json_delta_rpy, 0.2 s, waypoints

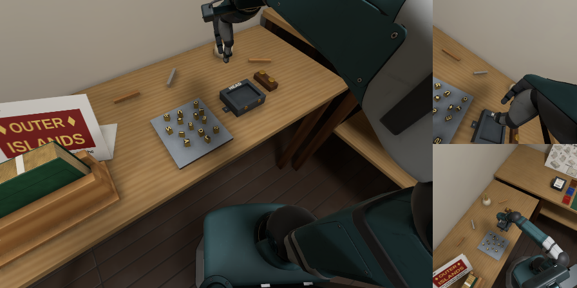R 465 137 237, 0 -1 -100, 96 29 0, 12, tips 15 28 124, 15 66 125, 6 44 74. Base. Head -2 58. Camera 9 171 526, 53 -2 -85, -3 -100 0

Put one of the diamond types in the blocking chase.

{"arm": {"position": {"x": -8.9, "y": 33.6, "z": -49.1}, "rotation": {"roll": 0.5, "pitch": 0.0, "yaw": 4.0}, "thumb": {"thumb_x": 0.1, "thumb_y": 0.1, "thumb_z": 0.2}, "index": {"index_x": -0.3, "index_y": 0.5, "index_z": 0.0}, "middle": {"middle_x": -0.1, "middle_y": -0.2, "middle_z": -0.4}}}
